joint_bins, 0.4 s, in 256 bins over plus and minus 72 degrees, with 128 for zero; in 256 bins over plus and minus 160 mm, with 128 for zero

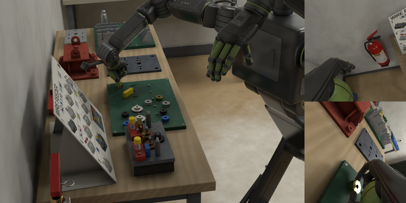R joints 101 78 -127 88 -108 97 -58, 306 -580 882, -26 13 -96, -43 -90 -1, 14, tips 17 27 106, 17 66 108, 6 45 63, -10 43 56, -22 42 51. L joints 128 54 -80 112 95 -100 59, 403 209 1278, 0 0 -100, -100 0 0, 96, tips 15 12 123, 21 -106 124, 4 -106 125, -13 -107 122, -28 -104 102. Torso joints 445. Base. Camera 1109 1028 1766, -45 -76 -47, -85 53 -4

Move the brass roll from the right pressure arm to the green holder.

125 126 127 126 129 125 129 0 128 128 128 128 128 128 128 128 128 128 128 128 128 128 128 128 128 128 128 128 128 128 255 128 128 128 128 128 128 128 128 128 128 128 128 128 128 128 128 128 128 128
